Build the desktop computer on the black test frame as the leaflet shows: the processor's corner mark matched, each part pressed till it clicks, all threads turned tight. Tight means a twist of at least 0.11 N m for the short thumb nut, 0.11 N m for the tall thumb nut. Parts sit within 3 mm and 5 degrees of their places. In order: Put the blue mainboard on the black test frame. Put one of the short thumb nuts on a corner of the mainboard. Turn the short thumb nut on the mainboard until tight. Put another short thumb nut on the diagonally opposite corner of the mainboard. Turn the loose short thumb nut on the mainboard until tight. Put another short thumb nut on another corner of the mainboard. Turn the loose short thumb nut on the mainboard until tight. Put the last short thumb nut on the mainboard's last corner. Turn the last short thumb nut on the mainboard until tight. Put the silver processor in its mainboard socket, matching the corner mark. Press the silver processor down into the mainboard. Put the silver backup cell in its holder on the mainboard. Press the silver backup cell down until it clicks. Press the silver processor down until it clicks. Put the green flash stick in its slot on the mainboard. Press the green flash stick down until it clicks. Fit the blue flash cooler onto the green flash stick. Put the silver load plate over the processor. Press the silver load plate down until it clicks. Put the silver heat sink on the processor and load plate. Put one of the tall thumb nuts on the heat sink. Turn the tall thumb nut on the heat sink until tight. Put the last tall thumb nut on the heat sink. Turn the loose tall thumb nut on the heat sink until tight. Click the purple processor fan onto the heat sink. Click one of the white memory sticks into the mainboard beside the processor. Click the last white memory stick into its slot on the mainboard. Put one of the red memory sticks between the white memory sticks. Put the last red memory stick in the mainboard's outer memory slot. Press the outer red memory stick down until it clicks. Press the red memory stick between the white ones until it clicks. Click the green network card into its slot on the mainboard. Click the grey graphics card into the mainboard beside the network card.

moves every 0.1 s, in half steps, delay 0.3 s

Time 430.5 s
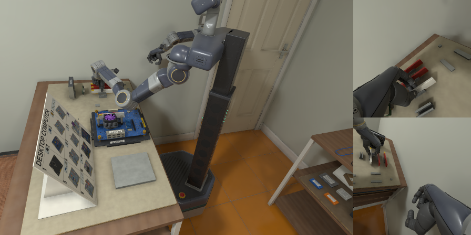C536 R482653616500600500409500542009t517530607i518565608m507543574r490541566l479539559e564599659 L403686567500600500535500406000t515460623i524446625m506446625r490460561l479460555e459650484

L535460430e523514444
L543476416503500501500e536524436
L547482411503502501500r499499498l500499498
L546484409503502501500
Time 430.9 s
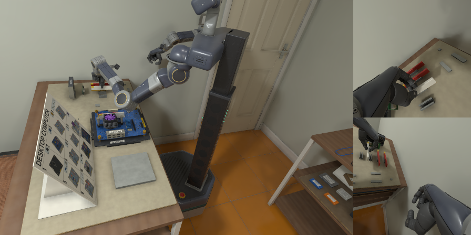C536 R482653616500600500409500542009t517530607i518565608m507543574r490541566l479539559e564599659 L406676559499600501535501406000t515460623i524446625m507446625r490459558l479460553e461651476

L546484409503500501500
L546484409503500501500
L544484410
L544486410501502502500e556518464
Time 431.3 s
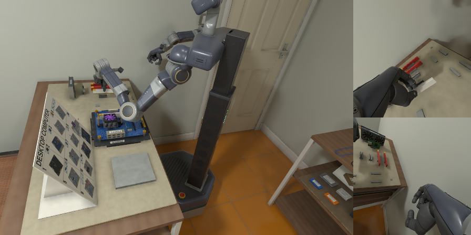C536 R482653615500600500409500542009t517530607i518565608m507543574r490541566l479539559e564599659 L415672540497600503535504406000t515460623i524446625m507446625r490458556l478458551e473658463

L546486409
L545490412503500501500
L545498415503500501500
L537516429
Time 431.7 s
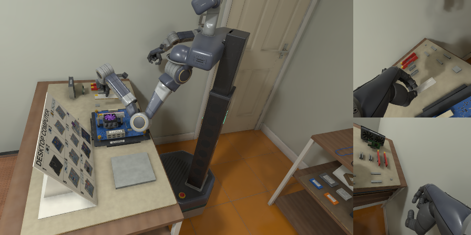C536 R482653615500600500409500542009t517530607i518565608m507543574r490541566l479539559e564599659 L424669520495600505534506406000t515460623i524446625m507446625r490458556l478458551e486663456

L523540453
L512548477502502499500
L507536491
L503518498
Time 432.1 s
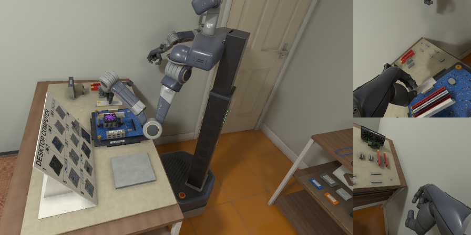C536 R482653615500600500409500542009t517530607i518565608m507543574r490541566l479539559e564599659 L432671503494600506534508406000t515460623i524446625m507446625r490458556l478458551e499669456

L502506499
hold
hold
hold
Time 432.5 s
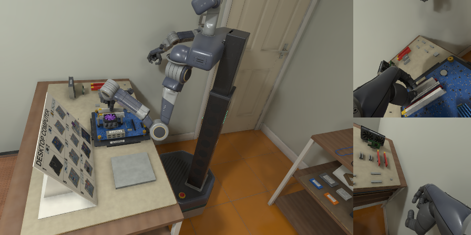C536 R482653615500600500409500542009t517530607i518565608m507543574r490541566l479539559e564599659 L433677502495600507534509406000t515460623i524446625m507446625r490458556l478458551e503671459

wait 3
L502500499501498502500
L501502497504498502500
L502506496
L503510498504500502500
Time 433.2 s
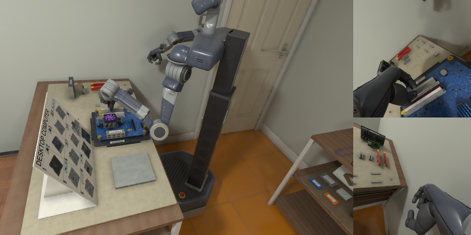C536 R482653615500600500409500542009t517530607i518565608m507543574r490541566l479539559e564599659 L433678502495600507534509406000t515460623i524446625m507446625r490458556l478458551e503671459

L504510500
L505504501502500499500
L505502501501500497500
L502502499501500495500
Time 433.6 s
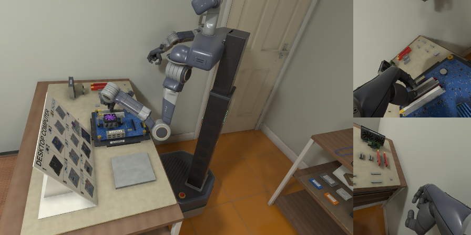C536 R482653615500600500409500542009t517530607i518565608m507543574r490541566l479539559e564599659 L433679501493599510534512407000t515460623i524446625m507446625r490458556l478458551e506673461

L500502500501500495500
L499502498502500496500
hold
hold
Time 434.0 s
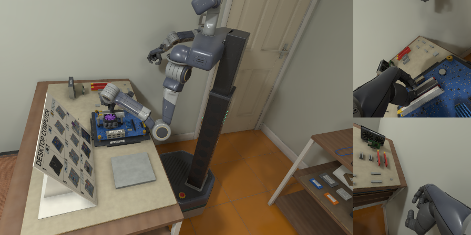C536 R482653615500600500409500542009t517530607i518565608m507543574r490541566l479539559e564599659 L434680502496599511535511407000t515460623i524446625m507446625r490458556l478458551e505672461

hold
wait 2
L502504499
L502510499
L501518497e508502502
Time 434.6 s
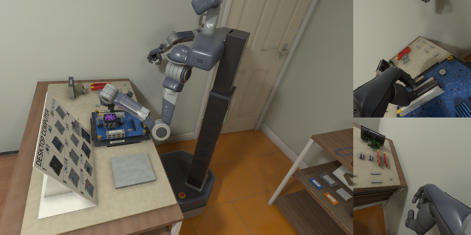C536 R482653615500600500409500542009t517530607i518565608m507543574r490541566l479539559e564599659 L433680502497599511535512407000t515460623i524446625m507446625r490458556l478458551e505672460

L502530496t508454468r500499500e513506506
L502534496t509453467m497526483
L501538497
hold
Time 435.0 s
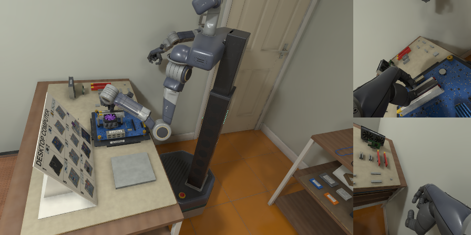C536 R482653616500600500409500542009t517530607i518565608m507543574r490541566l479539559e564599659 L434681501496599512535513407000t515460623i524446625m507446625r490458556l478458551e506672460

hold
L501532497
L501524497
L499512498
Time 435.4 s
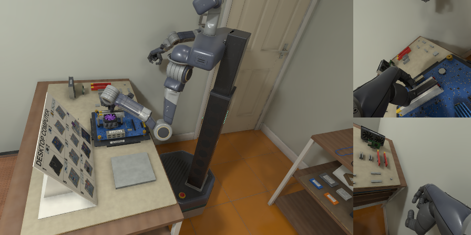C536 R483653616500600500409500542009t517530607i518565608m507543574r490541566l479539559e564599659 L434681501495599512535513407000t515460623i524446625m506446625r490457556l478458551e506673461

L500500500
L500496500
L500494500
hold
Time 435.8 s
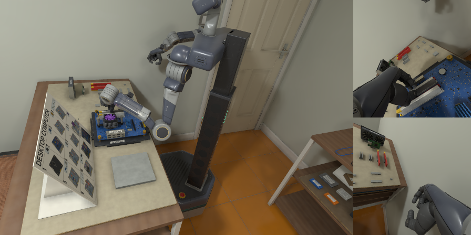C536 R482653616500600500409500542009t517530607i518565608m507543574r490541566l479539559e564599659 L434681501497599511535512407000t515460623i524446626m506446625r490457556l478458551e505672460

hold
hold
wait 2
Lt503473487i497514494m499514492
Lt500501500i500501500m500501500
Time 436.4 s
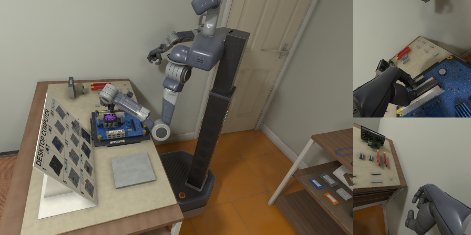C536 R482653615500600500409500542009t517530607i518565608m507543574r490541566l479539559e564599659 L434681501497599511535512407000t515460623i524446626m506446626r490457556l478458551e505672460

Lt500501500i500498500m499499500
Lt499502500i499497500m498497500
Lt500502499i500496499m499496499
Lt500504500i500495500m499495500r500501502l500501501
Li500496500m499496500r500503503l501502505
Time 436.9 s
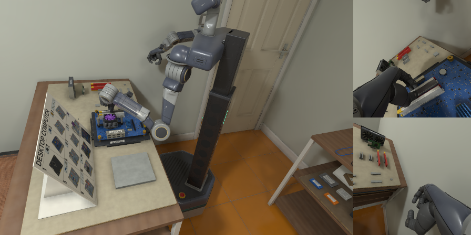C536 R482653615500600500409500542009t517530607i518565608m507543574r490541566l479539559e564599659 L433680502497599512535512407004t515463624i524444626m507444626r490457556l478458551e505672460

Lt500502501r500502506l500501504
L502494499t500502501r500501504l501502504
L503484498l501501504
L502478499r500500502l501501504
